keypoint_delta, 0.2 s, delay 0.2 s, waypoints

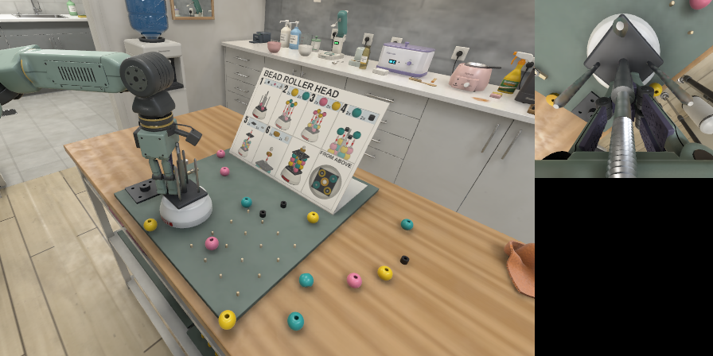R -208 376 498, 0 100 0, -2 0 -100, 13. Base. Camera 470, 3 57 82, 100 -6 0

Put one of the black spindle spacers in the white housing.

R500500500500499515500499485
